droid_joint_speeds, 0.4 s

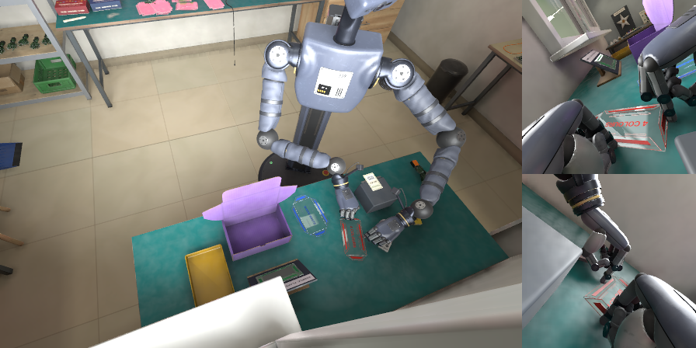R joints 34 1 -71 89 -8 -57 53, 494 178 791, 29 20 -94, 81 46 35, 0, tips 21 44 80, 17 48 124, 6 44 75, -10 41 66, -22 39 60. L joints 42 57 -64 82 127 -31 -62, 564 248 792, 13 -37 -92, -67 66 -35, 0, tips 22 -44 80, 17 -51 125, 6 -44 74, -10 -40 66, -22 -39 60. Torso joints 675. Base. Camera 1010 -158 1784, -54 -5 -84, -18 98 6

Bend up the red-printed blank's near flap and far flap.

[-0.02, -0.01, 0.00, -0.05, -0.03, 0.05, 0.02, 1.00, 0.000, 0.000, 0.000, 0.000, 0.000, 0.000, 0.000, 0.000, 0.000, 0.000, 0.000, 0.000, 0.000, 0.000, 0.000, 0.03, 0.03, -0.01, 0.05, -0.02, 0.00, 0.06, 1.00, 0.000, 0.000, 0.000, 0.002, 0.008, -0.002, 0.000, 0.000, 0.000, 0.000, 0.000, 0.000, 0.000, 0.000, 0.000, -0.001, 0.000, 0.000, 0.000]
